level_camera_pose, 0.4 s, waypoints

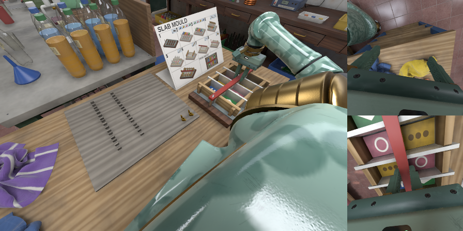R 314 393 513, 1 100 0, -65 1 76, 21. L -474 297 -424, -1 100 1, -98 -1 -22, 110. Base. Head -48 54. Camera 1309, 0 81 59, 100 0 0
R579598378501600500435501576021 L382574144499600501402499478110 B500500500 E500500

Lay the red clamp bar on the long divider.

R579598378501600499435501576032
